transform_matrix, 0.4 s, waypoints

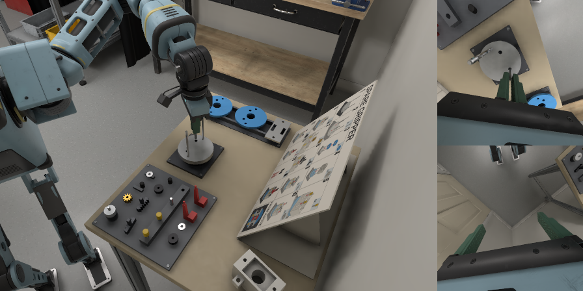R 429 -54 1186, 0 0 -100, 0 100 0, 110. L 212 572 940, 0 0 -100, -98 17 0, 7. Base. Camera 784 299 1554, -58 35 -74, 50 87 3
right matrix: -1.000 0.001 0.000 0.429 0.001 1.000 0.001 -0.054 0.000 0.001 -1.000 1.186; gripper: 0.110
left matrix: -0.174 -0.985 -0.002 0.212 -0.985 0.174 0.000 0.572 0.000 0.002 -1.000 0.940; gripper: 0.007
base: 0.000 0.000 0.000

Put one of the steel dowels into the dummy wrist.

left matrix: -0.175 -0.985 -0.002 0.212 -0.985 0.175 0.001 0.572 -0.001 0.003 -1.000 0.937; gripper: 0.000
